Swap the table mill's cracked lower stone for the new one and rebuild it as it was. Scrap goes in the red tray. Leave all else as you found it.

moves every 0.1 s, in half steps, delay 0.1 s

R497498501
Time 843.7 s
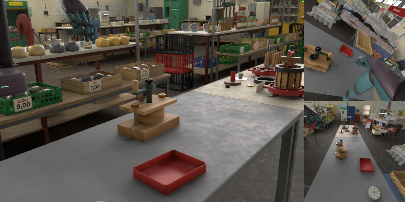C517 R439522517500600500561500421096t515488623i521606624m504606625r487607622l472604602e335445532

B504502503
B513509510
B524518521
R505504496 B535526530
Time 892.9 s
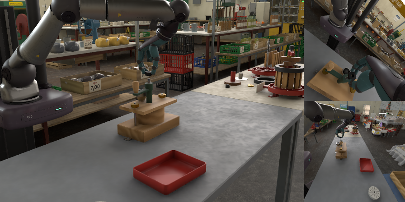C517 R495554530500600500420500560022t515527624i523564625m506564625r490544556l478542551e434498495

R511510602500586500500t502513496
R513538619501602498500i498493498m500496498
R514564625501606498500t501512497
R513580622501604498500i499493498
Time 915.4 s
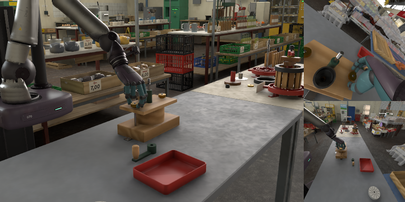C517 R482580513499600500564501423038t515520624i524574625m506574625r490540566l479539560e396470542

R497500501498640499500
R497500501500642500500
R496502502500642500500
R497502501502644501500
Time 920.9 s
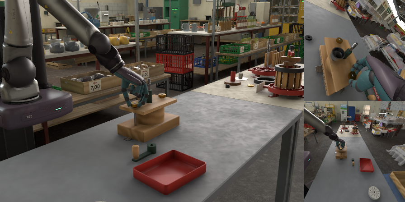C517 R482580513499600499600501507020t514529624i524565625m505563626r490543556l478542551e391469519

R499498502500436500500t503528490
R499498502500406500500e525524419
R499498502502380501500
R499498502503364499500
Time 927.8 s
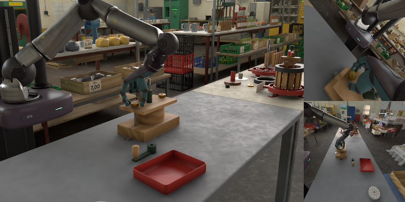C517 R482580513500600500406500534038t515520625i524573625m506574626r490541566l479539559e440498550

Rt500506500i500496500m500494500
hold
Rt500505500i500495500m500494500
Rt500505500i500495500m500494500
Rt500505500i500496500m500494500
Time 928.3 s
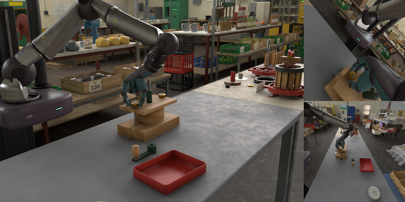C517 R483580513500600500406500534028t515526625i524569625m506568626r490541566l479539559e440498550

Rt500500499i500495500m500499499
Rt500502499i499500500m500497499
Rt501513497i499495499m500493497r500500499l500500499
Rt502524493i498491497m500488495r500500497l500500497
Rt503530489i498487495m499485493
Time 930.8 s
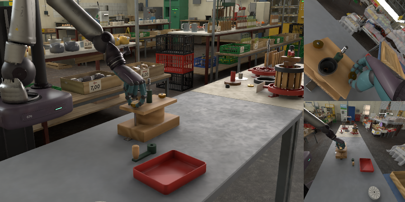C517 R482580513499600500587501451020t515529624i523564625m506564626r490542556l478541551e393469536

R498498499500460500500
R498498499500458500500e493498456
R498498499500458500500t500528489i499488496r500501500
R498498499501458498500
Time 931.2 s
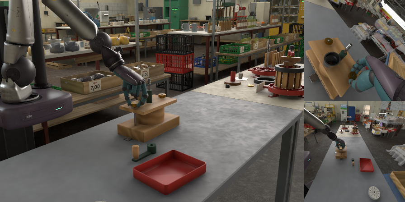C517 R482580513499600500597501477020t515529624i523564625m506564626r490542556l478541551e391468529

R498498499501460498500e495502453
R498498499500460500500
R498498499500460500500
R498498499500460500500
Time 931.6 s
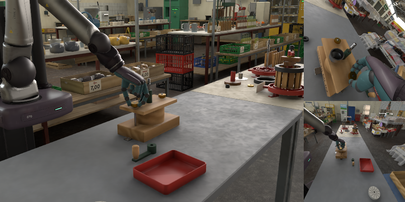C517 R482580513499600499600501501020t514529624i524564625m506564626r490543556l478541551e391468521

R498498499501456498500
R498498499501434498500e512512440
R498498499501406498500
R500498500501380498500
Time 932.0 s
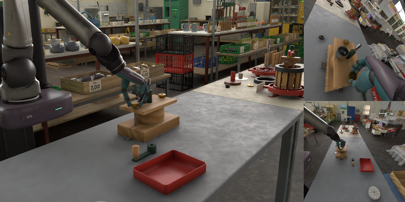C517 R482580513499600499594501533020t514529624i524564625m506565626r490543556l478541551e391470512

R500498500501366498500
R500498500500360500500
R500498500500358500500
R500498500500356500500
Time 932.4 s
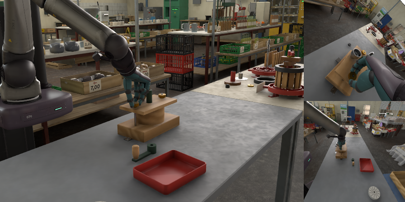C517 R482580513500600500551500586020t514528624i524563625m506564626r490543556l478541551e400477495

R500498500500356500500
R500498500497356501500
R499498502497356501500e597562504
R499498502497356501500t502528490
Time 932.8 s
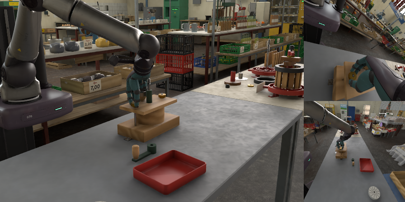C517 R482580513501600501456500590020t514528624i524564625m506564626r490543556l478541551e416489485

R499498502497356501500
R499498502497372501500
R499498502497396501500
R499498502497432501500
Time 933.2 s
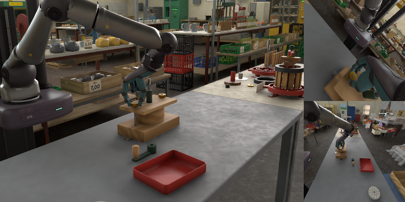C517 R482580513501600502404500529020t514528624i524564625m506564626r490543556l478541551e429497489

R499498502497464501500
hold
hold
hold
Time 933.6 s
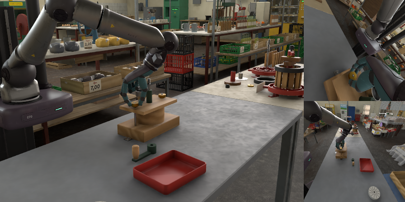C517 R482580513500600501400500507020t515529624i524564625m506564626r490543556l478541551e431498491

Rt501520494i498492498m500490496
R497496501498504499500t500506499i500498500m500497499
R497496501498524499500t500499500i500501500m500501500
R497496501498550499500t500497500i500503500m500503500
R497498501500588500500t500495500i500505500m500505500
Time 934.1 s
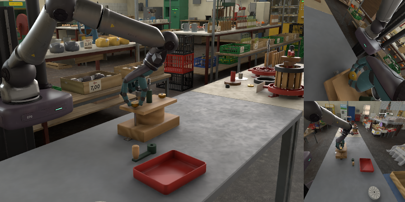C517 R482580513500600500401500511023t515527625i524565625m506566626r490543556l478541551e431498491

R498498499500616500500t500492499i500509499m500508499r500500503l500499504
R497498498500636500500t500494500i499508500m500506500r500499504l500499503
R497498498500642500500t501497500i499503500r500498507l501498506
R498498499501644498500m501500500
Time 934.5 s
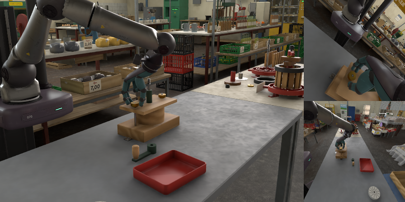C517 R483580513500600500426501567039t514520624i524574625m506573626r490543559l478540554e425495487

R498498499501644498500t500501500m500499499r499500503l501499504e406434516
R498498499501644498500t500501500r500500502l500500502
R497498498501644498500r500500502
R497500498501644498500
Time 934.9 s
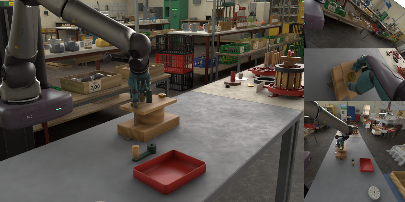C517 R483580514500600499493501600039t515520624i523574625m506573625r490541564l479539559e409484489

R495500497500644500500r500499501
R495500497500638500500r500499501
R497500498498630499500
R497500498498606499500
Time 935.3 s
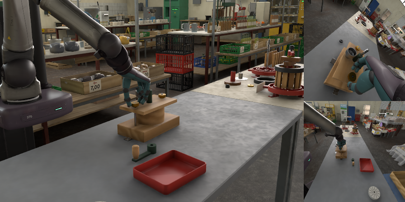C517 R483580514499600500579501561038t515520624i523574625m506573625r490540566l479539559e395473503

R497498498499576497500
R497498498499554497500
R497498498498544499500
R497498501498542499500
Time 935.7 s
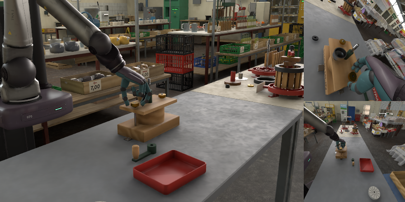C517 R482580513499600500599501511038t515520624i523574625m506573625r490540566l479539559e391469516

R499498502498540499500
R497498501500540500500
R497498501500540500500e504498544
R497498501500542500500
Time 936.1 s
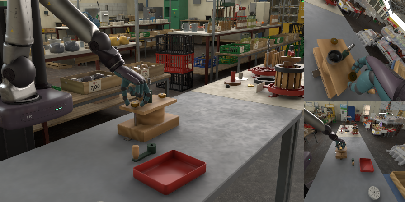C517 R482580513499600500599501487038t515520624i523574625m506573625r490540566l479539559e391468525

R498498499500542500500
R498498499500542500500
R499498497498542499500
R498498499498542499500
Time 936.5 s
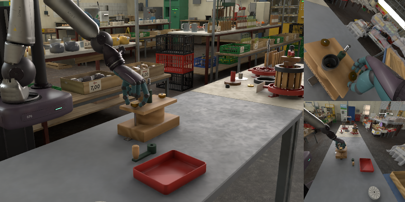C517 R482580513499600500593501462038t515520624i523574625m506573625r490540566l479539559e392468533

R498498499498544499500
R498498499500566500500
R500498500501596498500
R500498500500620500500
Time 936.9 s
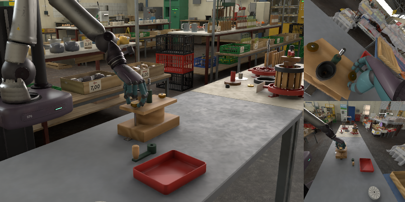C517 R482580513499600500578501437038t515520624i523574625m506573625r490540566l479539559e394470541

R500498500498634499500
R497500501500640500500
R496502502500644500500
R496502502502644501500
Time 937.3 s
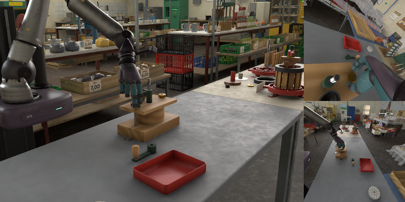C517 R483579513500600500522500402038t515520624i523574625m506573625r490540566l479539559e406477556

R497502501502644501500
R497502501502644501500
R497504501502642501500
R499502502504642500500
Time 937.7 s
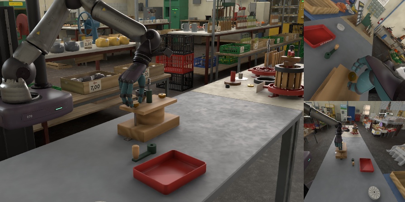C517 R482579513501600499431500428038t515520624i523574625m506573625r490540566l479539559e424489562

R498502499504642500500
R498500499504628500500
R498500499503604499500
R498500499503568499500
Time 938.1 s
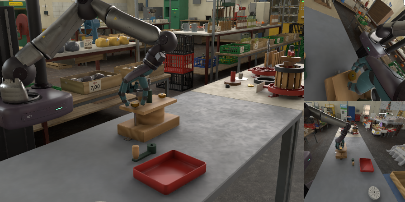C517 R482580513500600499400500504038t515520624i523574625m506573625r490540566l479539559e438498555

R498500499503536499500
hold
hold
hold
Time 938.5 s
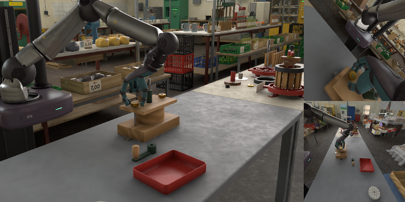C517 R482580513500600500406500534038t515520624i523574625m506573625r490540566l479539559e440500552

hold
Rt500501500
Rt500505500i500496500m500496500
hold
Rt500505500i500496500m500496500
Rt500504500i500496500m500496500
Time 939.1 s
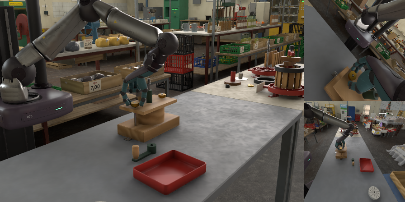C517 R483580513500600500406500534031t515524624i523571625m506570625r490540566l479539559e440500551

Rt500504500i500496500m500496500
Rt500504500i500496500m500496500
Rt500499500i500501500m500496500
Rt500506498i500498499m500498499
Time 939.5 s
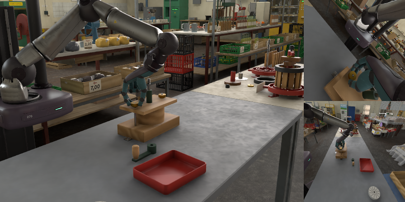C517 R482580513500600500406500534025t515527625i524568625m506565625r490540566l479539559e440500551

Rt501517495i499492498m500494497r500500497l500500498
Rt502521494i499490498m500492497l501500497
R497498501500484500500m500492497r500500497
R496498500501462498500m500492497r500500497l501501497
R496498500501428498500t502520494i499490497r500500497
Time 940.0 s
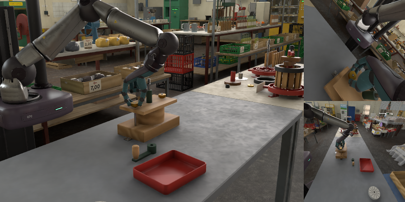C517 R483580513500600500404500530021t515529624i524566625m506565625r490540563l479539556e440500552

R496498500500394500500t502520493m500491497r500500497l500500498
R497498501498370499500t502521493r500500497l500500498
R497498501498360499500i498490497l500500498
R498498499500358500500t502522492r500501498l500501498
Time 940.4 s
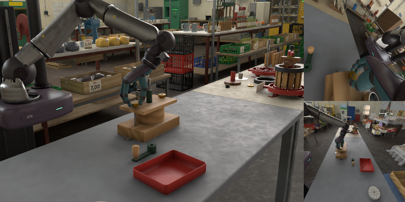C517 R482580513500600501406501466021t515529624i524566625m506564625r490540559l479540553e434496557

R498498499499358502500t502523492i498488497m499490496r500501498
R498498499498358499500t503526490i498487496m499489495l500501499
R498498499498358499500t503527490m500488495r499501499l500501499
R498498499498358499500m500489495
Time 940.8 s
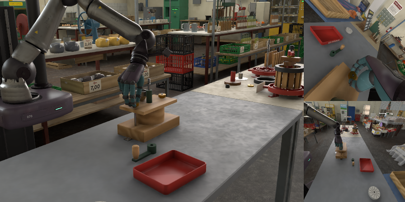C517 R482580513500600501465501406020t515530624i524566625m505564624r491541557l478541552e418485561

R498498499498356499500r499501499
R498498499500356500500
R498498499501358498500
R498498499501380498500r500502499
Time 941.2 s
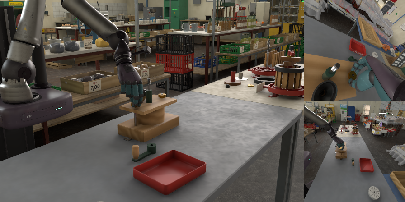C517 R482580513498600500551501414020t515530624i523566625m505564624r490542556l478542551e400473551

R500498500499412497500
R500498500499440497500
R500498500501456498500
R500498500501460498500
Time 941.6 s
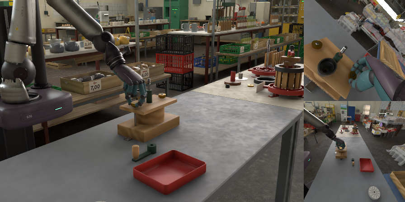C517 R482580513499600500588501452020t515530624i523566625m505564624r490543556l478542551e393469538

R500498500500460500500
R500498500500458500500e492498458
R498498499500458500500
R498498499500458500500
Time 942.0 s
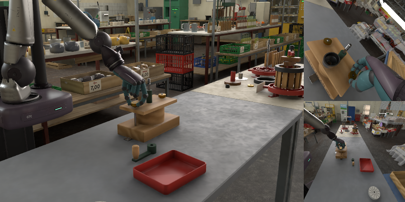C517 R482580513499600500597501475020t515530624i523566625m505564624r490543556l478542551e391468530

R500498500500460500500
R500498500500460500500
R499498502501460498500
R499498502501458498500e502504457
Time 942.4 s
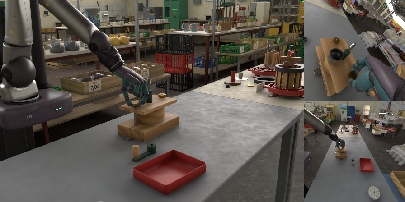C517 R482580513499600499600501499020t515530624i523566625m505564624r490543556l478542551e390468522

R499498502501458498500
R499498502500440500500
R499498502500414500500
R499498502500388500500
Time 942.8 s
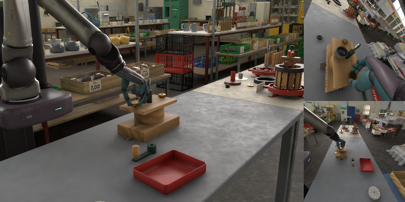C517 R482580513499600499597501523020t515530624i523566625m505564624r490543556l478542551e391469514

R499498502501370498500
R499498502503360499500
R499498502502356501500
R499498502500356500500
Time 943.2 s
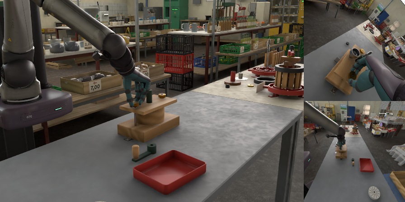C517 R482580513500600500547500588020t515529624i523566625m505564624r490543556l478542551e399476497

R499498502500356500500e598570453
R496498502499356502500
R496498502499356502500
R496498502497356501500
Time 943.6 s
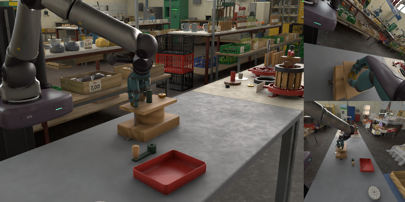C517 R483580513501600500463500593020t515529624i523566625m505563624r490543556l478542551e415488487

R497498501497356501500
R497498501497364501500
R497500501496388502500
R497498501496420502500
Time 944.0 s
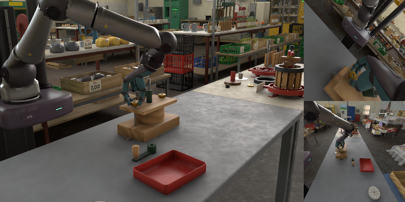C517 R483579513501600502406501533020t515530624i523566625m505563624r490543556l478542551e428496489

R498494499497456501500
R498490499
R498492499497494501500
hold
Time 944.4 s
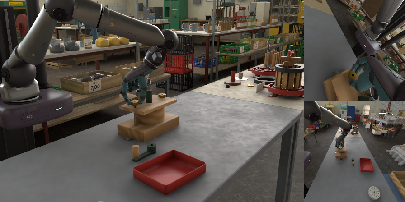C517 R483578513500600501400500507020t515530624i523566625m505564624r490543556l478542551e431497492

hold
R496494500498516499500
R496490500500532500500t502522492i499488496m501492497
R497482498500556500500t501519494i499490497m501494498
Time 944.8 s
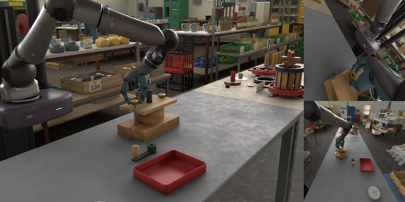C517 R483578513500600500401500511020t515530624i524566625m505564624r490543556l478542551e431497492

R498478499500568500500t501516495i499491498m500495499
R498474499500560500500t501515495i498492498m500495498
R496472495500544500500t502513496i498493498
R492464479500544500500t502512497
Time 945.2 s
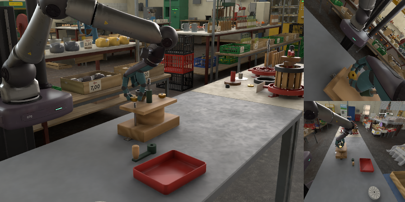C517 R482574513500600500411500546021t514530624i524567625m506565625r490543556l478542551e428495490

R486458457501558498500t502511497m500495498
R480464428501586498500i499493498
R474478403501612498500m500496499
R471498388500630500500
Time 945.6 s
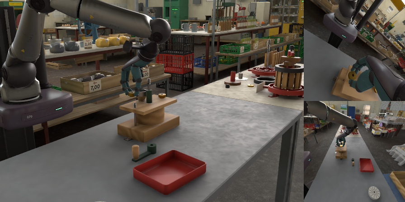C517 R480568505501600500437500577021t514529624i523566625m506565625r490543556l478542551e419490487

R470512382500638500500t502511498i499494499e402458493
R468524381500640500500
R468534381499640497500
R469546379499640497500
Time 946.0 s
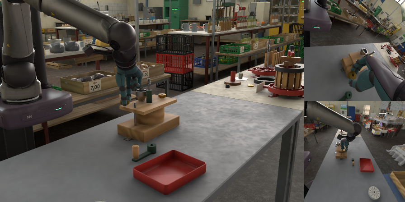C517 R476570487500600500505500600022t515529624i524567625m507565625r490543556l478542551e402483485

R469558379499640497500
R470574382498638499500
R470590389498632499500t503510497i499493498
R474604403498614499500
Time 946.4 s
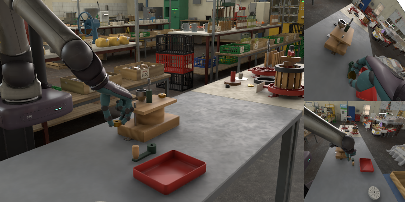C517 R471582463500600499585500552022t515529625i524567626m507565625r490543556l478542551e391479487

R478612424498592499500
R485604451497560501500
R493588477497532501500
R499564495
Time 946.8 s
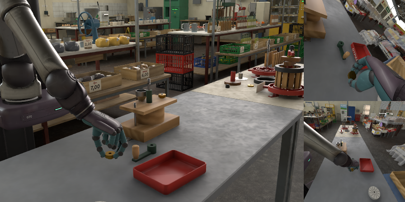C517 R467601449500600499600500502022t516529624i524567625m507565625r490543556l478542551e391483480

R499544502
hold
R501508503
hold
